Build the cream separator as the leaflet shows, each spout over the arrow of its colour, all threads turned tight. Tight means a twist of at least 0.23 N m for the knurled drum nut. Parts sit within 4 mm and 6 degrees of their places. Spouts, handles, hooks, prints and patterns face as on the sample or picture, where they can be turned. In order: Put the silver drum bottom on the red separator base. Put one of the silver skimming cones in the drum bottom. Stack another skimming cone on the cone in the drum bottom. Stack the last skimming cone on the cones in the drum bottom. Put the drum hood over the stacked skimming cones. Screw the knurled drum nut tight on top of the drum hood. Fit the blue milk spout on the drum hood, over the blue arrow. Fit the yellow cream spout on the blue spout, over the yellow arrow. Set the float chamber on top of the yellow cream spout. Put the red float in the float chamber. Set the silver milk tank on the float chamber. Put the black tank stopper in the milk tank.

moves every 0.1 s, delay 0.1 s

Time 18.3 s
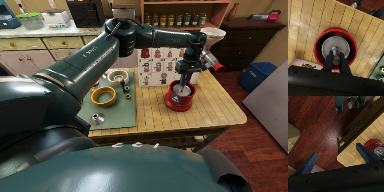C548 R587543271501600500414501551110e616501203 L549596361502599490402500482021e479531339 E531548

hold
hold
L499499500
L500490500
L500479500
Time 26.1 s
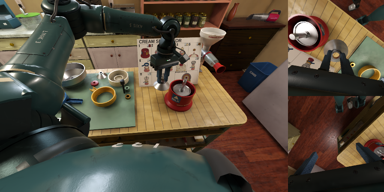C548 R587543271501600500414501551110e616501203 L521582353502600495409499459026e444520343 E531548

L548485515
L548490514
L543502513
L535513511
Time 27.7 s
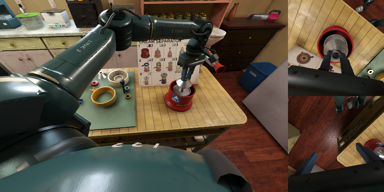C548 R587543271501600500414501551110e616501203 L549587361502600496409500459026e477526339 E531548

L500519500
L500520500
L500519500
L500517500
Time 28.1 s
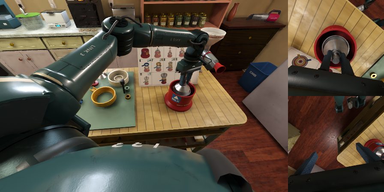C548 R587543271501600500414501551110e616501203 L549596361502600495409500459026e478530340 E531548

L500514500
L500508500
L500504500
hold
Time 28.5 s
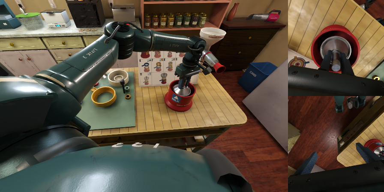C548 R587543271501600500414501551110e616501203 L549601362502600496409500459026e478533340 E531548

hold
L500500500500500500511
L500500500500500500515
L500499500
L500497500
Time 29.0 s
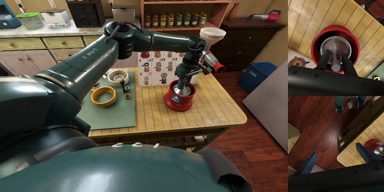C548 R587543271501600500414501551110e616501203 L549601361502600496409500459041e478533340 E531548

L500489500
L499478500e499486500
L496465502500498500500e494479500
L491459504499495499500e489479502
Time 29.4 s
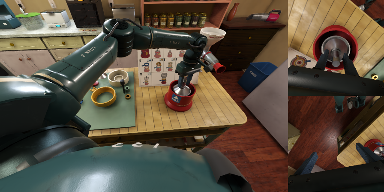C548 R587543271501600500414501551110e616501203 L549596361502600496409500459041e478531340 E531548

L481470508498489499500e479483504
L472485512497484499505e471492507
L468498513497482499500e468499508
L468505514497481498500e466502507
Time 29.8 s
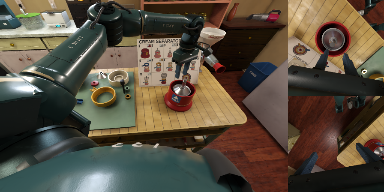C548 R587543271501600500414501551110e616501204 L541583365504600494416500445042e469524342 E531548

L469507514497481498500e468502505
L468507514498481498500
L468507514498482498500
L468507514498482497500
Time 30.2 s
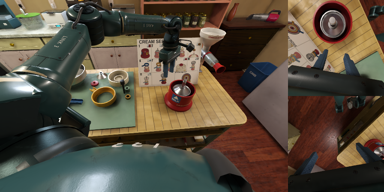C548 R587543271501600500414501551110e616501203 L527586371510599492436500423046e454524344 E531548

L468508514498481497500
L468507514498481498500
L469507515499482498500
L468507515499482497500
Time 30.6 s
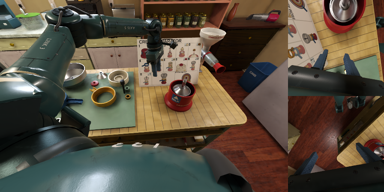C548 R587543271501600500414501551110e617501203 L513589377516598493461500408046e439527344 E531548

L468507515499482497500
L468507515499482497500
L468507515500481497500e474502492
L468507515500481497500e475502491
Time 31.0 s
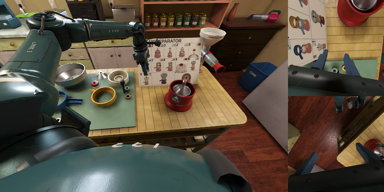C548 R587543271501600500414501551110e617501203 L499592384522597497487500401046e427529341 E531548

L468507515500481497500e477503491
L468507515500482497500
L467507516501482497500
L467507516501481498500
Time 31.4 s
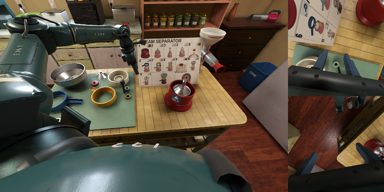C548 R587543271501600500414501551110e617501203 L486595390527596503513500401046e416530337 E531548

L467507516501481498500
L468507516501482497500
L467507516502482497500
L467507516502481498500
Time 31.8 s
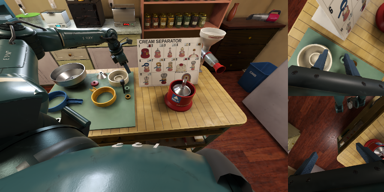C548 R587543271501600500414501551110e616501203 L470598398529595513544500410046e408533333 E531548

L466507516502481498500
L466507516502482497500
L466507516502481498500
L467507516503481498500
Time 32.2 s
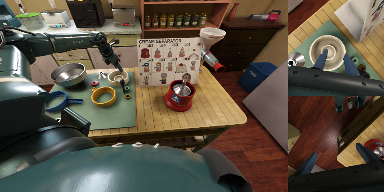C548 R587543271501600500414501551110e616501203 L455601405527593524567500426046e402535329 E531548

L467506516503482498500
L466506516503482499500e497499496
L465507516503481499500
L466507516503481499500
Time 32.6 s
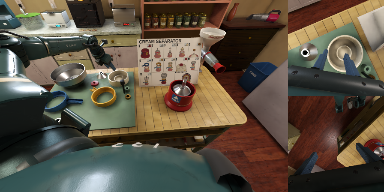C548 R587543271501600500414501551110e617501203 L440605412521591535586500448046e399536326 E531548

L465509515503482499500
L466509515503482499500
L468511514503483500500
L472512513503485500500
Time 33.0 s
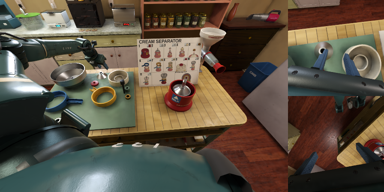C548 R587543271501600500414501551110e617501203 L425608419512589544597500475046e399537326 E531548

L480513509502489500500
L488512505501494500500
L495508502
L499503500500499500500
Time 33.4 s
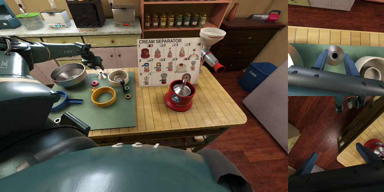C548 R587543271501600500414501551110e617501203 L416614423504588547600500492046e401539328 E531548

hold
hold
L502508500
L503516500
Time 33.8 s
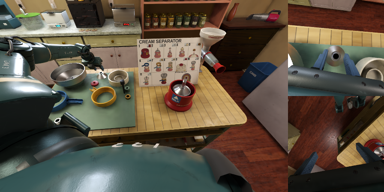C548 R587543271501600500414501551110e616501203 L415614423504588548600500492046e401539328 E531548

L503517500
L501512500
L500506500
hold
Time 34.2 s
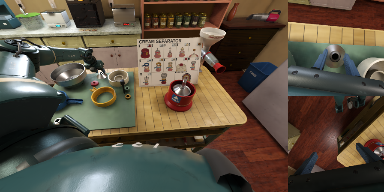C548 R587543271501600500414501551110e616501203 L416621423504588547600500492046e403541329 E531548

hold
L500500500501500500460
L500500500501500500460
L500500500500500500460
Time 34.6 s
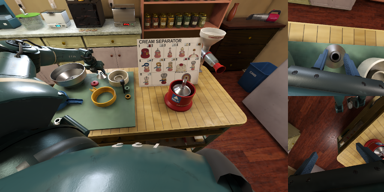C548 R587543271501600500414501551110e616501203 L416621423504588548600500492040e403542329 E531548

hold
hold
hold
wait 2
L500491499
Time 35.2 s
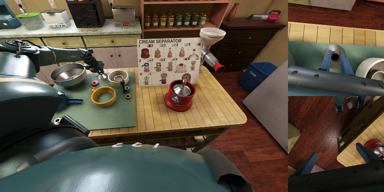C548 R587543271501600500414501551110e616501204 L416621423504588548600500492025e403542329 E531548

L502479499
L508467497
L515460494
L525462489
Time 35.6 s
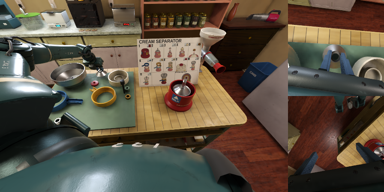C548 R587543271501600500414501551110e617501203 L418613422504588548600500492025e400539327 E531548

L534468485e494489493
L541476482499501500500e497489496
L545482479
L547487479
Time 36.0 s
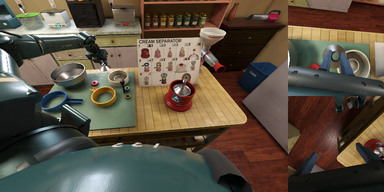C548 R587543271501600500414501551110e616501203 L432598416503588548600500492025e397534324 E531548

L547489479
L548490478
L548489478
L547489479
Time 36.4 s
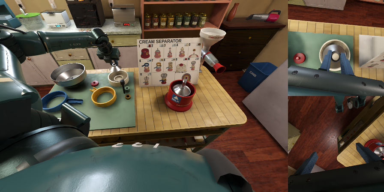C548 R587543271501600500414501551110e617501203 L452593406503588548600501492025e399532326 E531548

L547490479e521487514
L548490478e524487515
L548489479e526489515
L548489478499500500500e529489515
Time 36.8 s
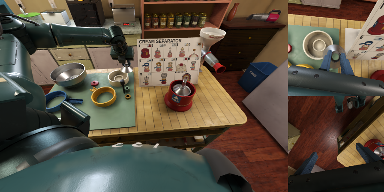C548 R587543271501600500414501551110e616501203 L473588397503587549600501492025e408527332 E531548

L547489478e531488514
L547489479e534489513
L547489479e537490512
L547489479e538489510
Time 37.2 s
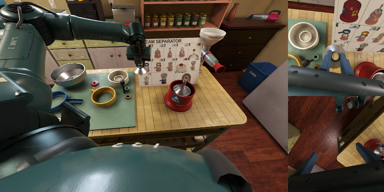C548 R587543271501600500414501551110e617501203 L494583388503588548600501492025e422522339 E531548

L547489479e540489508
L547489479e543491506
L548489478e543491503
L548489479e544491500
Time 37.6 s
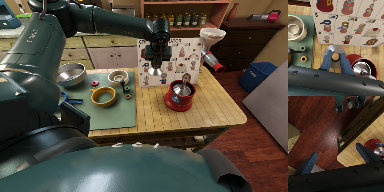C548 R587543271501600500414501551110e617501203 L515578378503588548600501492025e440518342 E531548

L547490479
L546493479
L545498480
L539508483
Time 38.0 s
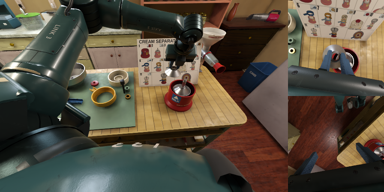C548 R587543271501600500414501551110e616501203 L536574369503588548600501492025e460515341 E531548

L530519486
L516521492
L505517498
L500509500
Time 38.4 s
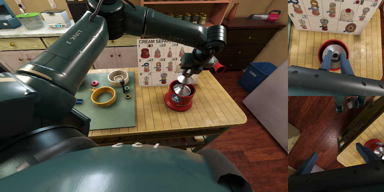C548 R587543271501600500414501551110e616501203 L549580363503588548600501492025e473519339 E531548

hold
L500500500
hold
hold
L500504502
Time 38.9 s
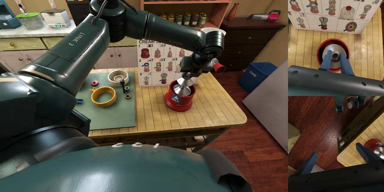C548 R587543271501600500414501551110e616501203 L549582363504588548600500492025e474520339 E531548

L501507504
L501509503501500500500
L500509501
L500513499
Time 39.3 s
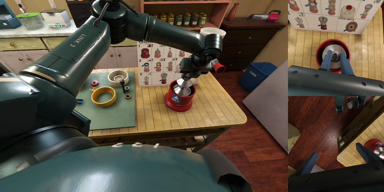C548 R587543271501600500414501551110e616501203 L550585364504587549600500492025e474521339 E531548

L500518500e503505500
L500521500
L500520500
L500516500
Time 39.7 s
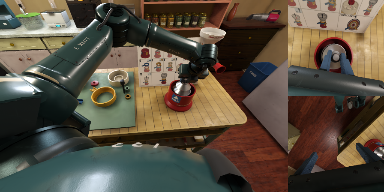C548 R587543271501600500414501551110e616501203 L550592364504587549600500492025e476524340 E531548

L500510500
L500504500
hold
hold
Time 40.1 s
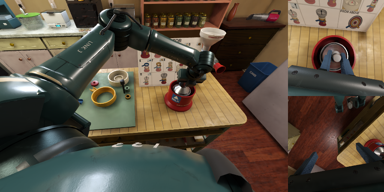C548 R587543271501600500414501551110e617501204 L550597364504587549600500492025e476527340 E531548

L500501500499500500511
L500500500499500500516
hold
hold
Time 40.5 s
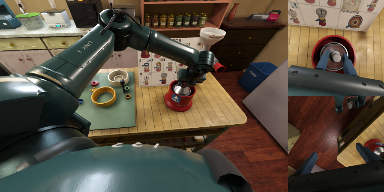C548 R587543271501600500414501551110e616501203 L550597364504587549600500492040e476527340 E531548

hold
L500498500
L500489500
L499478500
L496465499
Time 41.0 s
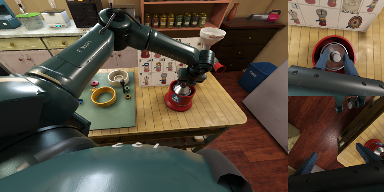C548 R587543271501600500414501551110e616501203 L550595364504587548600500492041e476526340 E531548

L490460498499500501500
L474471496498500501500
L457487494496500500504
L448500493495500500500
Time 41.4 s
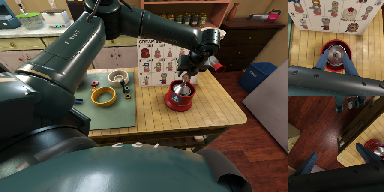C548 R587543271501600500414501551110e616501204 L546581363504588548600500492041e468518341 E531548

L447509492495500501500e450499504
L446512491495500501500
L447512491495500501500
L446511491495499501500
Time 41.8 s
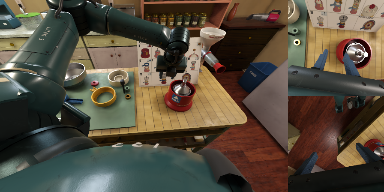C548 R587543271501600500414501551110e616501203 L521582359503591541600500492045e446517343 E531548

L446511491495499501500
L446512491494500501500
L447512491494500500500
L448511491495500500500e448513476
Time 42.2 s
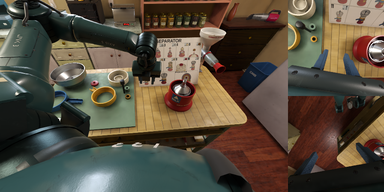C548 R587543271501600500414501551110e616501203 L497587355502594534600500492045e422522338 E531548

L447511492496500501500
L447510492496500501500
L447510491495500501500
L447511490495500501500
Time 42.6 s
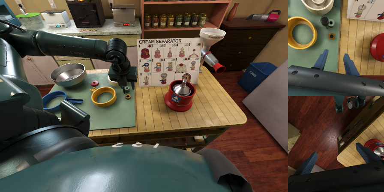C548 R587543271501600500414501551110e617501203 L477592352503596528600500492045e399530325 E531548

L448511489495500501500
L448510488495500501500
L448510487495500500500e474526445
L448511486496500500500e480526443
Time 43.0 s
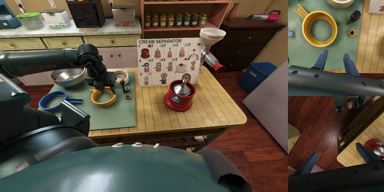C548 R587543271501600500414501551110e617501203 L450597347502598520600500491045e381541304 E531548

L449511485496499501500e486523445
L449510483496499501500
L449510482495500501500
L450510480495500501500e498507453
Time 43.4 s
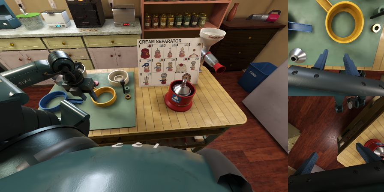C548 R587543271501600500414501551110e617501203 L427602340502599513600499492045e374552278 E531548

L450510479496500501500e501505454
L450511479496500501500e503503458
L453511479496500501500e504499465
L457513481496500501500e504498473
